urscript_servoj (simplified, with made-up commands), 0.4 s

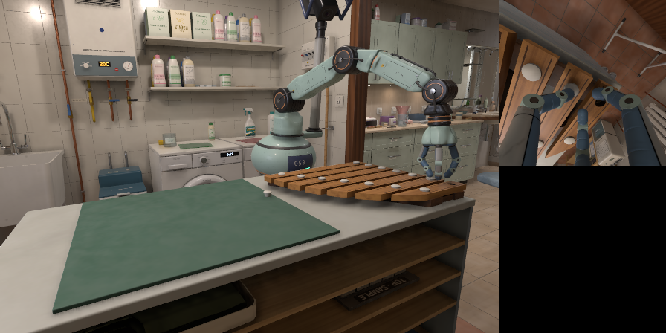R joints -8 58 56 -2 56 8, 680 89 63, 9 0 -100, 100 0 9, 33, tips 0 -23 146, 21 13 147, -21 12 147. Torso joints 317. Base. Camera 1191 -820 294, -88 43 -21, 45 89 -3
servoj([-0.1337, 1.0138, 0.9760, -0.0266, 0.9842, 0.1425])
rq_move(196)
set_thumb([0.000, -0.023, 0.146])
set_index([0.021, 0.013, 0.147])
set_middle([-0.021, 0.012, 0.147])
set_torso([0.317])
set_base([0.000, 0.000, 0.0000])

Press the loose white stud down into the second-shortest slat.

servoj([-0.1349, 1.0630, 0.9470, -0.0301, 0.9624, 0.1461])
rq_move(195)
set_thumb([0.000, -0.025, 0.147])
set_index([0.022, 0.013, 0.147])
